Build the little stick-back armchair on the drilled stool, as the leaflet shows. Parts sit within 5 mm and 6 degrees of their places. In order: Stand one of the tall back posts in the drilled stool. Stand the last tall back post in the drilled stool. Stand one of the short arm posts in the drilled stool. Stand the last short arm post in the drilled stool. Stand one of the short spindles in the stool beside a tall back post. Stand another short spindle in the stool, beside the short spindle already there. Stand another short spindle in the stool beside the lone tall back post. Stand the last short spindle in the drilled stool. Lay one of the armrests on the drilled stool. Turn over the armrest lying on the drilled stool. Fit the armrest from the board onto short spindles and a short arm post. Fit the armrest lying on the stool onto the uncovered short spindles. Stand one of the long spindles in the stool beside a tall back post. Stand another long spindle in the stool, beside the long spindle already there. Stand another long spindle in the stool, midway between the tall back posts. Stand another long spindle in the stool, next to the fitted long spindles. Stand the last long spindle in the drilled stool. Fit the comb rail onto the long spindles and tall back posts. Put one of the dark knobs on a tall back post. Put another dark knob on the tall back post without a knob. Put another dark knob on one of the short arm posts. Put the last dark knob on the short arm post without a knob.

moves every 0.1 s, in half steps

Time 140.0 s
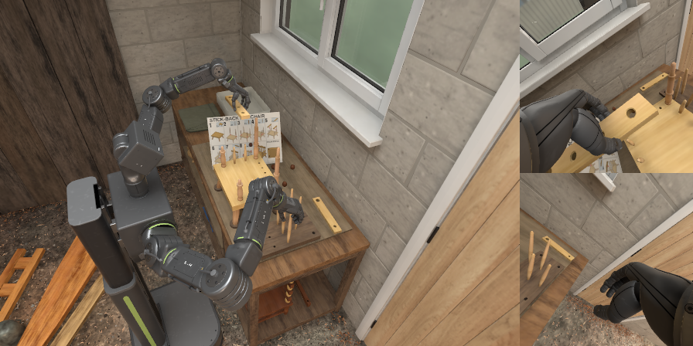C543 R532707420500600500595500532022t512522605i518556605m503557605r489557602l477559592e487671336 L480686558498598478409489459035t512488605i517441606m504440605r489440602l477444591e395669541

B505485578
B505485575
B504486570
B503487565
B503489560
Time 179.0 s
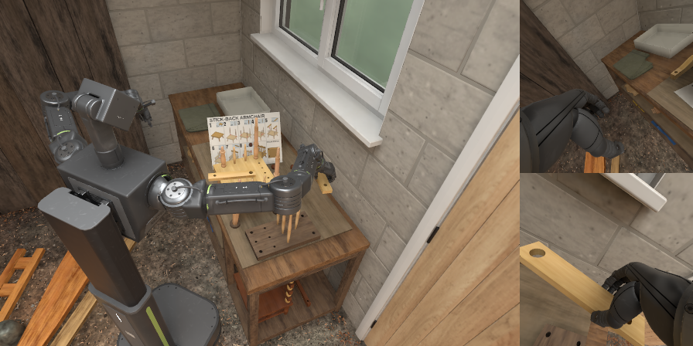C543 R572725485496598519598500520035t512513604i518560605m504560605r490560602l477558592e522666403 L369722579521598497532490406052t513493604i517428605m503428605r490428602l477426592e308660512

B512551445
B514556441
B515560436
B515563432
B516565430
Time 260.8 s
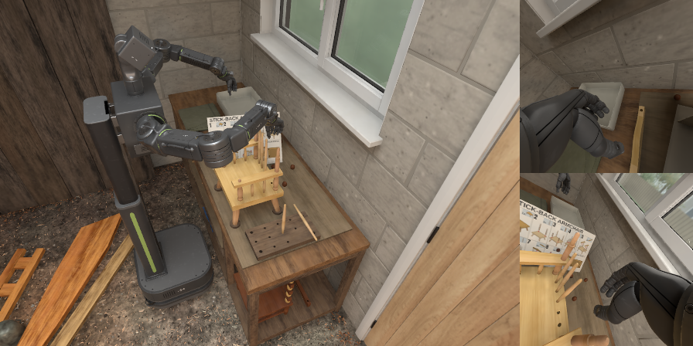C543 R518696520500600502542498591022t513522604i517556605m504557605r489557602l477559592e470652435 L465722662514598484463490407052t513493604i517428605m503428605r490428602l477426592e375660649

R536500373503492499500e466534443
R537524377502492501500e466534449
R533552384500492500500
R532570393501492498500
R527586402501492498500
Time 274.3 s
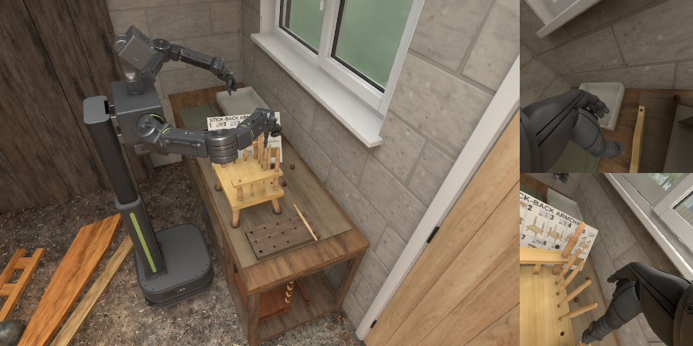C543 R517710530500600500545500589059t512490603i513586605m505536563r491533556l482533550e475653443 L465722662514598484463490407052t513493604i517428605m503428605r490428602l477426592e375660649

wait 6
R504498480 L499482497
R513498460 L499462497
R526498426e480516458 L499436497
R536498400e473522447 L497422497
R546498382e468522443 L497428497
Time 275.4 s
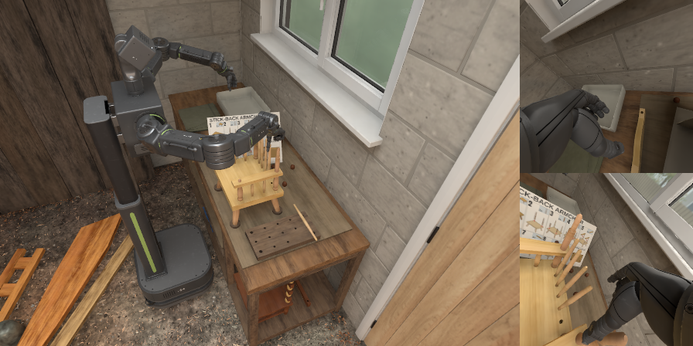C543 R521710520500600500545500589059t512490603i513586605m505536563r491533556l482533550e472655436 L465714662514598484463490407052t513493604i517428605m503428605r490428602l477426592e374658649

R555498379 L497448497
R566498385 L498472499
R580500393 L500488500
R595498406
R603500420
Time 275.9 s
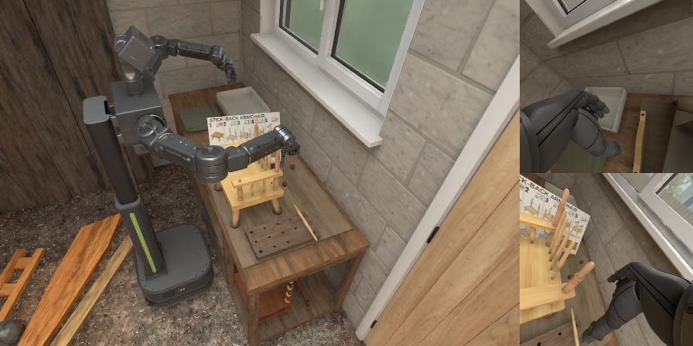C543 R536710497500600501545500589059t512490603i513586605m505536563r491533556l482533550e469660430 L465707662514598484463490407052t513493604i517428605m503428605r490428602l477426592e373656648

R610498430
R612498439e552512582
R593500452e548510585
R569500468
R537500482
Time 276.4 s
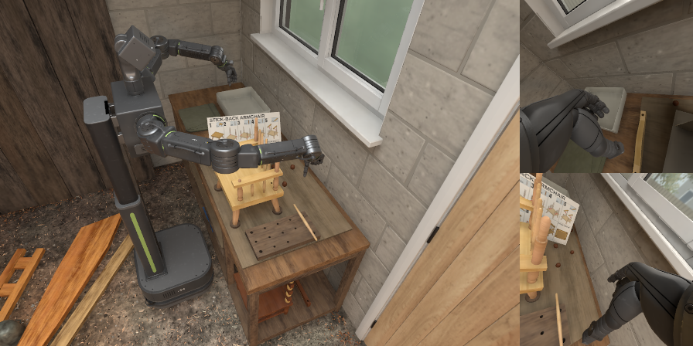C543 R558710484499600501545500589059t512490603i513586605m505536563r491533556l482533550e478663444 L465707662514598484463490407052t513493604i517428605m503428605r490428602l477426592e373656648

R514498494499500497500
hold
R497498501
hold
hold
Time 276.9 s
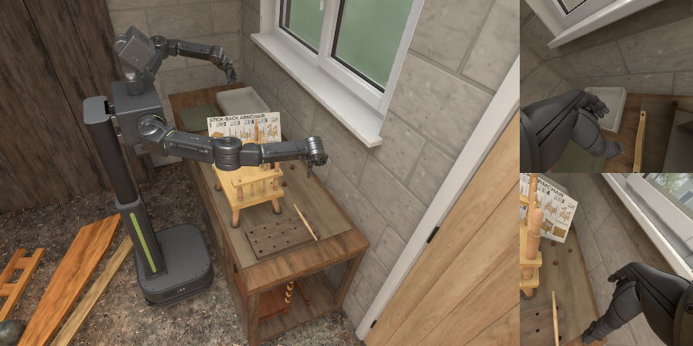C543 R560710483500600500545500589059t512490603i513587605m505536563r491533556l482533550e479663447 L465707662514598484463490407052t513493604i517428605m503428605r490428602l477426592e373656648

hold
hold
R496498501 L496500501
hold
hold
L497498501
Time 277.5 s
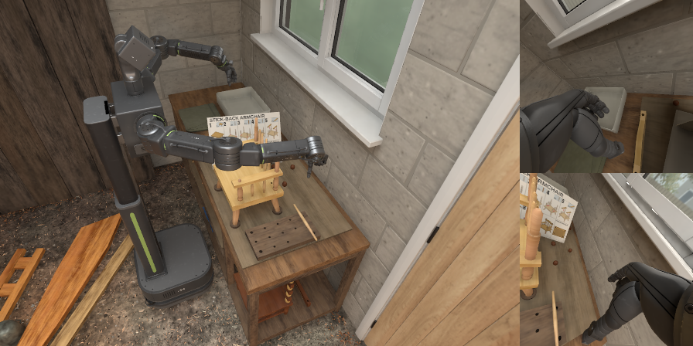C543 R560710483500600500545500589059t512490603i513587604m505536563r491533556l482533550e479663447 L465707662514598484463490407052t513493604i517428605m503428605r490428602l477426592e373656648

hold
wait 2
L498500499
R496502501 L498504499
R496512499e502514507 L498512499e504512499
R496524499e502526507 L496524499e504524499
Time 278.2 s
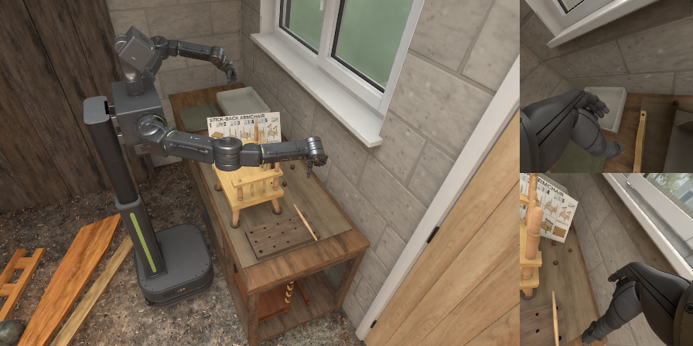C543 R560711483500600500545500589060t512490603i513587604m505536563r491533556l482533550e479664447 L465709662514598484463490407052t513493604i517428605m503428605r490428602l477426592e373656648

R496534499e502540507 L496536499e504538499
R496544501e502550507 L498546499e504548499
R496556501e503560505 L498556499e504556499
R498566499e504566506 L498566499e506562500
R498566499e504564506 L498566499e506560500
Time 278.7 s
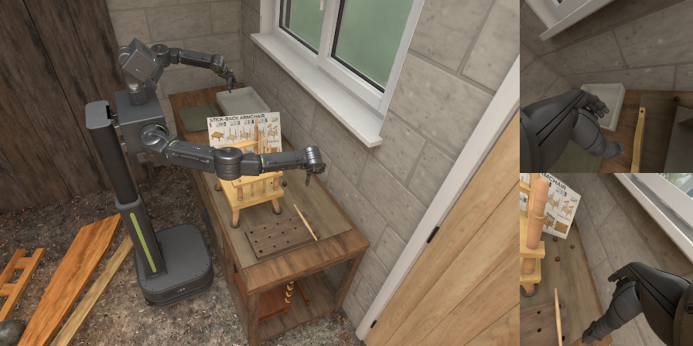C543 R560723483500600500545500589060t512490603i513588604m505536563r491533556l482533550e479674447 L465720662514598484463490407052t513493604i517428605m503428605r490428602l477426592e373666648

R498560499e504558506 L498560499e504556499
R496552499e503554505 L498554499e504552499
R496552499e503556505 L496552499e504552499
R496550499e503554505 L496550499e504552499
R496552501e502554507 L498550499e504552499
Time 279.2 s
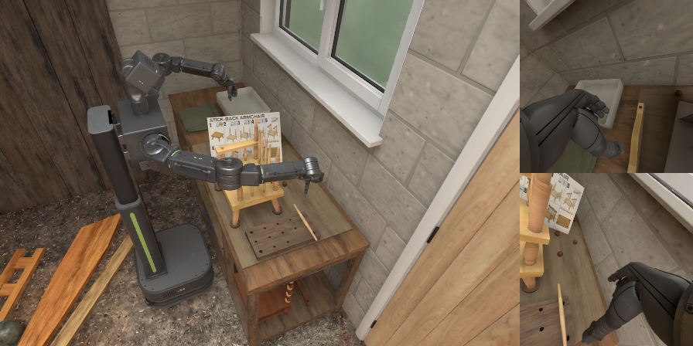C543 R560735483500600500545500589060t512490603i513588604m505536563r491533556l482533550e479686447 L465732662514598484463490407052t513493604i517428605m503428605r490428602l477426592e373678649

R496552501e503556505 L498552499e504554499
R496554501e503558505 L498554499e504556499
R498554499e502560507 L498556499e504558499
R498556499e502560507 L498556499e504558499
R498554499e502560507 L498556499e504558499
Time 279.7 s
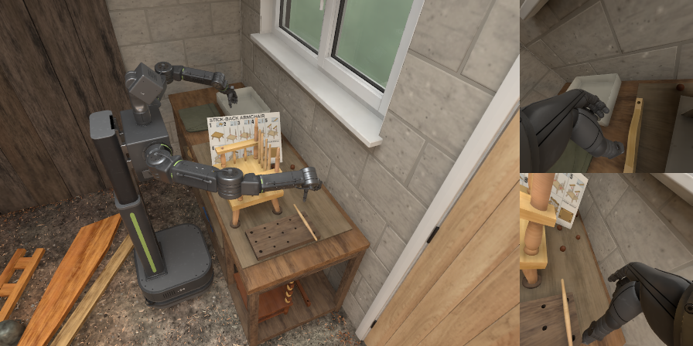C543 R560747484500600500545500589060t512490603i513588604m505536563r491533556l482533550e479698447 L465744662514598484463490407052t513493604i517428605m503428605r490428602l477426592e373690648

R496556499e503560505 L498556499e504558499
R496554499e503558505 L496554499e504558499
R496556499e503558505 L497556497e504558499
R498556499e503560505 L499558497e504558499
R497556501e503558505 L498556499e504556499
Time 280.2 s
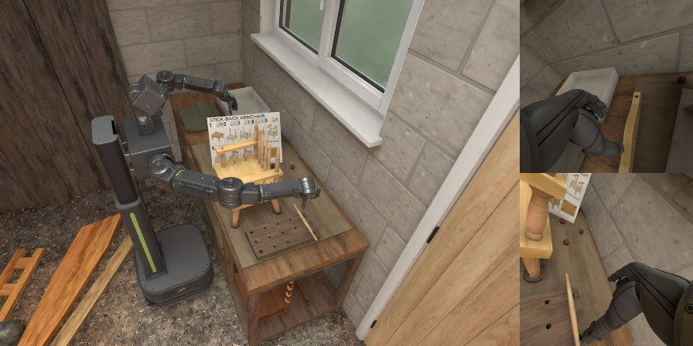C543 R560759483500600500545500589060t512490603i513588604m505536563r491533556l482533550e479710447 L465757662514598484463490407052t513493604i517428605m503428605r490428602l477426592e373702648

R497554501e503556505 L498552499e504554499
R496550499e503554505 L498550499e503552499
R496548499e503554505 L498548499e503552499
R496542499e503552505 L498544499e503552499
R498532499e502544507 L498534499e503542499
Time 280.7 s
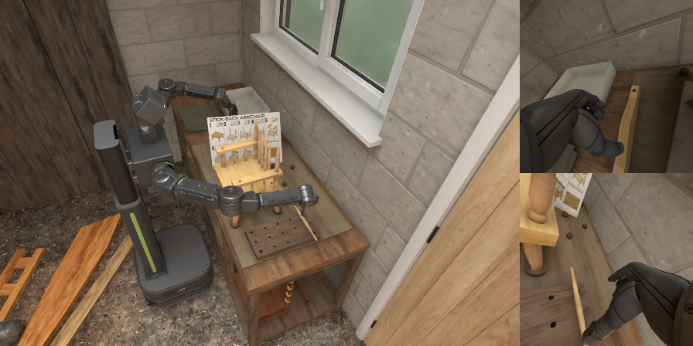C543 R560770483500600500545500589060t512490603i513588604m505536563r491533556l482533550e479722447 L465767662514598484463490407052t513493604i517428605m503428605r490428602l477426592e373714648

R498520499 L498522499e504528499
hold
hold
R496502499
hold
hold
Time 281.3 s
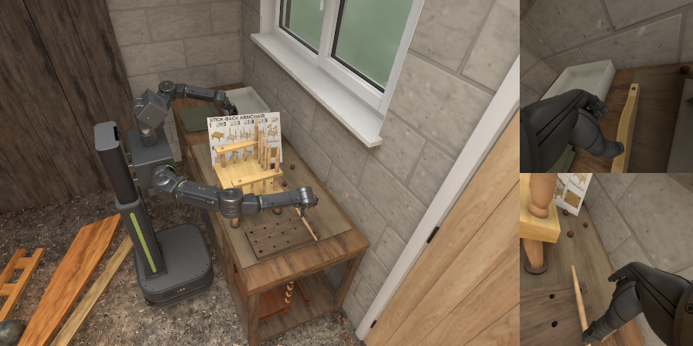C543 R560771483500600500545500589060t512490603i513588604m505536563r491533556l482533550e479725447 L465769662514598484463490407052t513493604i517428605m503428605r490428602l477426592e373717648

hold
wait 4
R501502496500506500500t500505501i500498500
R503508490500512500500t500512501i500493501
R508514482500518500500t500516501i500488501
R512520476500524500500t500513500i500491499
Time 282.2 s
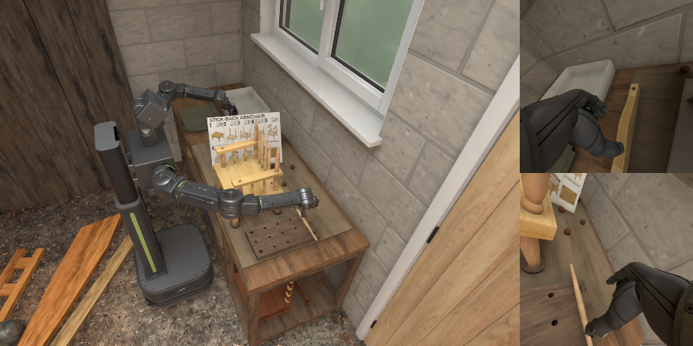C543 R561773482500600500550500587045t512500604i513579607m505536563r491533556l482533550e479725446 L465769662514598484463490407052t513493604i517428605m503428605r490428602l477426592e373717648

R515524471500528500500t500512500
R516526469500532500500t500513500i500494499
R517528468500534500500t500506500i499489500
R517528468500534500500t500504500i499488500
R519530468499534497500t500502500i500495500
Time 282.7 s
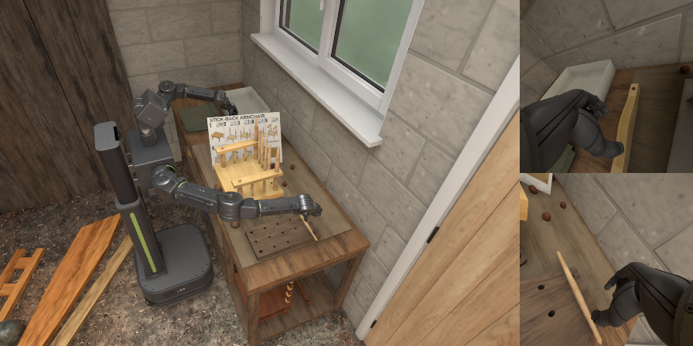C543 R565778476499600500568500573023t512514604i512564605m505536563r491533556l482533550e478727444 L465769662514598484463490407052t513493604i517428605m503428605r490428602l477426592e373717648

R519530468499534497500i500496500
R519528468499534497500t501500500i501500500
R519528468500534500500t501503499i501494499m500500499r500501499l500500499
R517528468500532500500t500501500i500498500m500501500r500501500l501500500
R516528469500532500500t500503500i500497500m500500499
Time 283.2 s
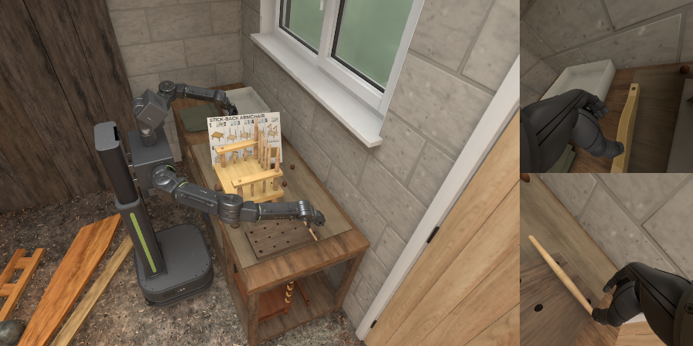C543 R569785469500600500584500554018t513517604i513559605m505536562r491534555l482533550e478729444 L465769662514598484463490407052t513493604i517428605m503428605r490428602l477426592e373717648

R515526473500530500500t500503500i500498500m500500498r500500498l500500498
R514526477498526499500t500501500i500499500m500500501r500499500l500499500
R509528484498518499500i500502500m500500501l500500501
R504526489501512498500r500500501l500500501
R500518494501506498500
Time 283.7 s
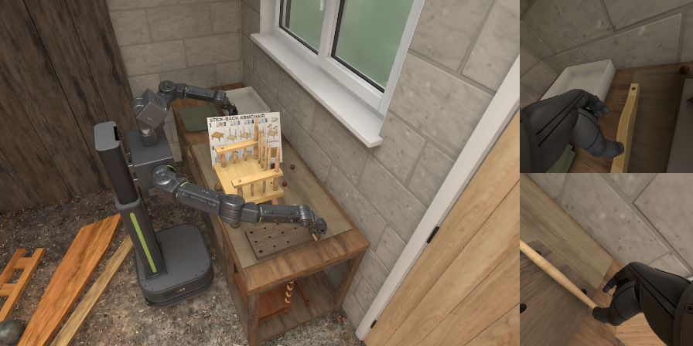C543 R572791465500600500592500539017t513519604i513560605m505536562r492533555l482533550e479732446 L465769662514598484463490407052t513493604i517428605m503428605r490428602l477426592e373717648

R499510497
hold
hold
hold
R496508499e505502510 Le504500499
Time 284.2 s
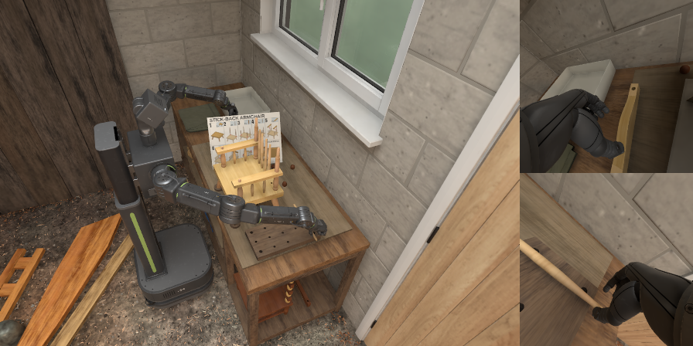C543 R572793464500600500592500538017t513519604i513561605m505536562r492534555l482533550e479733446 L465769662514598484463490407052t513493604i517428605m503428605r490428602l477426592e373717648

R496520499
R496528499
R496530499
R498520499
hold
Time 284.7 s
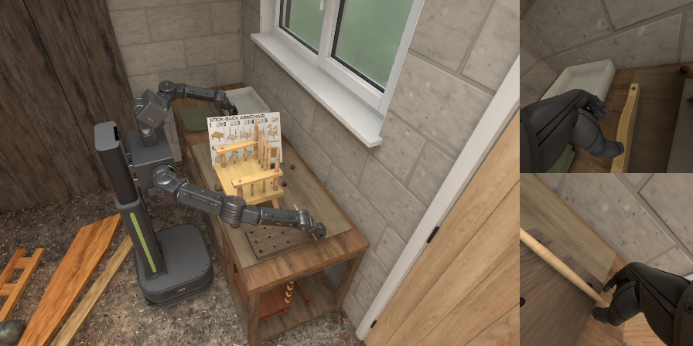C543 R572798464500600500592500538017t513519604i513561605m505536562r492534555l482533550e480735448 L465769662514598484463490407052t513493604i517428605m503428605r490428602l477426592e373717648

hold
Rt500502500i500498500
R496498499t500504500i500496500
Rt500504500
Rt499504500i499496500
Rt499503500i499496500
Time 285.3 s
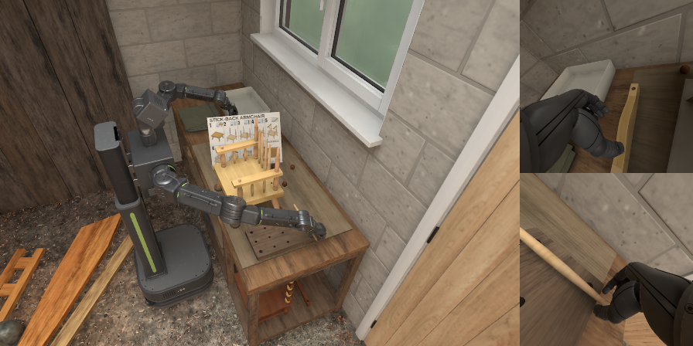C543 R572798464500600500592500538011t513523604i513557605m505536562r492534555l482533550e480735448 L465769662514598484463490407052t513493604i517428605m503428605r490428602l477426592e373717648

Rt500503500i500496500
Rt500503500i500495500
Rt500503500i500495500
Rt500504500i501495500
Rt500504500i501495500
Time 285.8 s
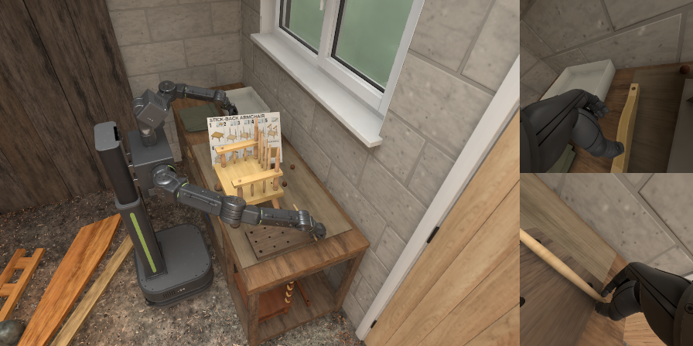C543 R572798464500600500592500538003t513528604i513550605m505536562r492534555l482533550e480735448 L465769662514598484463490407052t513493604i517428605m503428605r490428602l477426592e373717648

Rt500504500i501495500
Rt500502500
Rt500502499i500497499m500500499
Rm500500498r500500498l501500498
Rt500505499i500496499
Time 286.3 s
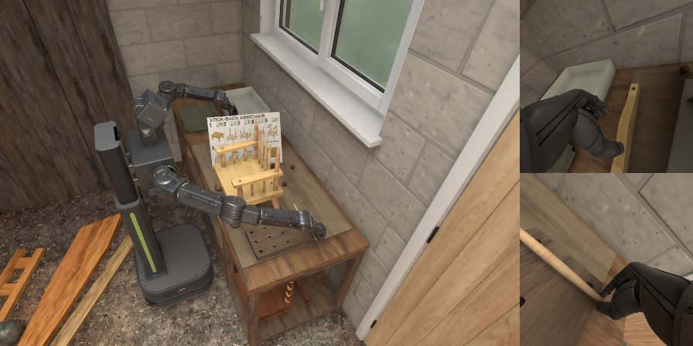C543 R572798464500600500592500538001t513528604i513548606m505537561r492534554l482533549e480735448 L465769662514598484463490407052t513493604i517428605m503428605r490428602l477426592e373717648

R497494501m500500498
R498488499r500501499
R499472497
R500454494
R501438492
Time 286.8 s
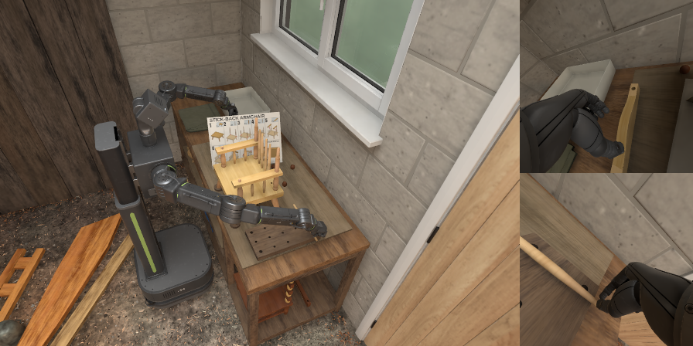C543 R573793463500600500592500538000t513532604i514544605m505536560r492534553l482533548e480734447 L465769662514598484463490407052t513493604i517428605m503428605r490428602l477426592e373717648

R499430491i500498499l500500499
R499424496
R499424497t500503500i500498500m500500503r500499503l500500502
R496424501t500503501
R494424504e496460501
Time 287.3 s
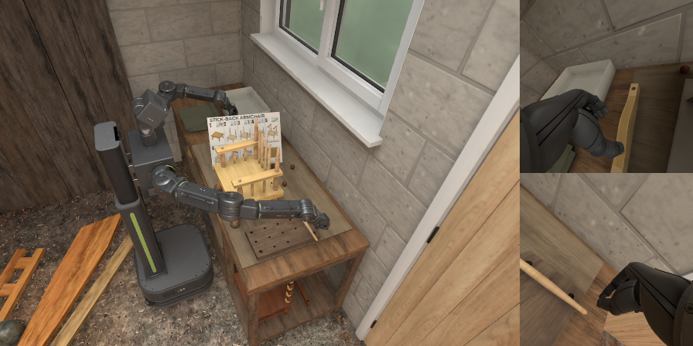C543 R573778463500600500592500538000t513534605i514544606m505536562r492533555l482533550e479727445 L465769662514598484463490407052t513493604i517428605m503428605r490428602l477426592e373717648

R493424510t500501499
R491424516t501504499i501495499m500500499r500501499l500500499
R491438516m500500498r500500498
R493462510r500500498l500500498
Rt500504499m500500498r500500498
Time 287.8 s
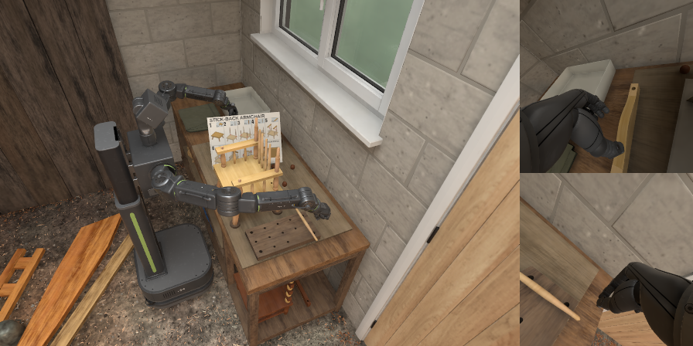C543 R572766465500600500592500538000t513534605i514543606m505536561r492534554l482533549e477720445 L465769662514598484463490407052t513493604i517428605m503428605r490428602l477426592e373717648

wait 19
Ri500497499
hold
hold
Ri501496499
hold
hold
Rt500503499i500497499
hold
hold
hold
Ri501498499
hold
Ri500499500
Rt500503499i500501500m500500501r500500501l500500501
Rm500500502
Rt500505498i500498499
Ri500499499
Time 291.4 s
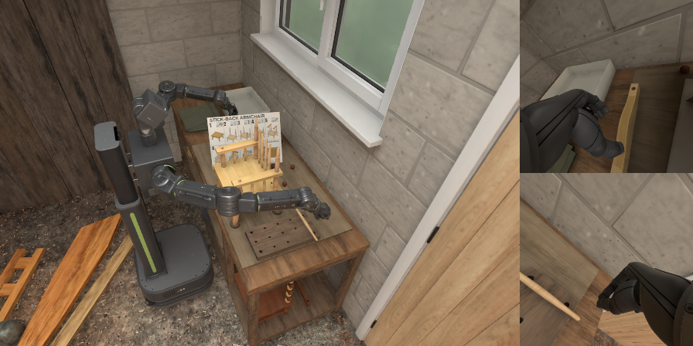C543 R572766465500600500592500538000t512533605i515542605m505536561r492534555l482533549e477719445 L465769662514598484463490407052t513493604i517428605m503428605r490428602l477426592e373717648

Rt500504499i500501500
Ri500501500
Rr500500501
Rt501503499l501500501
Ri500501500
hold
hold
Rt500504499
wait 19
Rr500500499
Rt500504498i500499499m500500499l500500499
hold
Ri501500500
Rt501504499
hold
Rt501505499r500500499
Rm500500499
Rt500504499
hold
R496500499i500499499
R498510499t500500499i499503500m500500501
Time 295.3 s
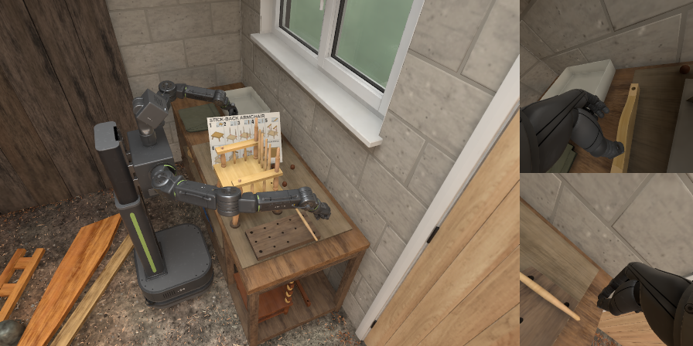C543 R572766465500600500592500538000t512533605i516542605m505536560r492534553l482533548e477719445 L465769662514598484463490407052t513493604i517428605m503428605r490428602l477426592e373717648

R499524497t500492500i498511501m500500502r500500501l500500501
R500552494t500487500i498518501m500500503r500500502
R501580490i498516500
R504602489500498500500l500500501
R504610489
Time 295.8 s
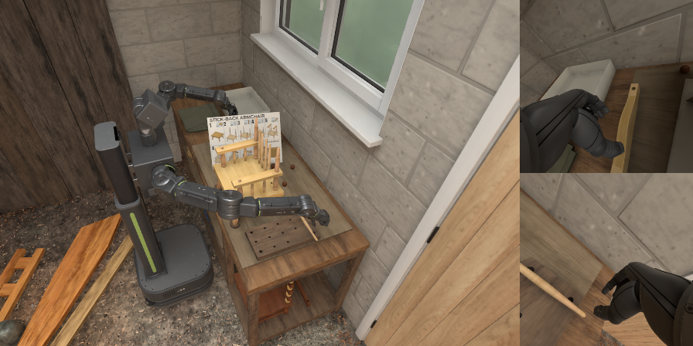C543 R573778464500600500592500539014t512521605i513558606m505536563r492534555l482533550e478726445 L465769662514598484463490407052t513493604i517428605m503428605r490428602l477426592e373717648

R503596490t501500500
R500572494
R499542497
hold
hold
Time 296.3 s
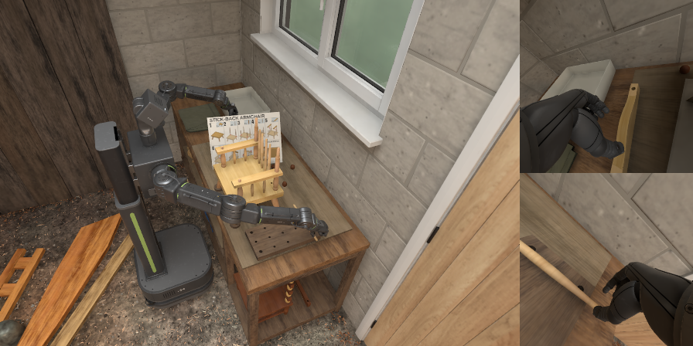C543 R573792463500600500592500539015t513521605i513559606m505536563r492534555l482533550e480734448 L465769662514598484463490407052t513493604i517428605m503428605r490428602l477426592e373717648

hold
Rt500501500
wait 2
R496510501
R496520501
R496530501
R496530499
